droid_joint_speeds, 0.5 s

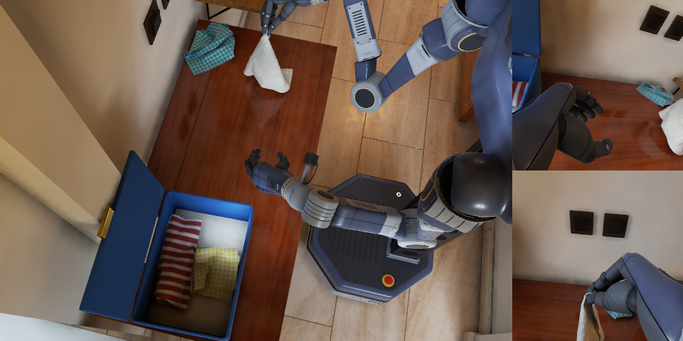R joints -15 33 45 112 23 -94 -3, 533 -224 269, 32 53 -79, 95 -21 24, 0, tips 17 43 126, 23 52 126, 8 49 127, -12 47 122, -28 49 110. L joints 75 -4 -65 117 38 -71 20, 456 89 172, 14 -77 -62, -98 -18 0, 42, tips 15 -18 124, 21 -75 125, 4 -76 125, -13 -76 122, -28 -77 109. Torso joints 620. Base. Camera 401 558 1233, 7 -37 -93, -97 -23 2

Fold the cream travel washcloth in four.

[-0.35, 0.02, -0.07, 0.14, -0.35, 0.18, 0.57, 1.00, 0.000, 0.000, 0.000, 0.000, 0.000, 0.000, 0.000, 0.000, 0.000, 0.000, 0.000, 0.000, 0.000, 0.000, 0.000, 0.09, -0.20, 0.03, -0.02, -0.01, 0.02, -0.14, 0.56, 0.000, 0.000, 0.000, 0.000, 0.000, 0.000, 0.000, 0.000, 0.000, 0.000, 0.000, 0.000, 0.000, 0.000, 0.000, -0.001, 0.000, 0.000, 0.000]
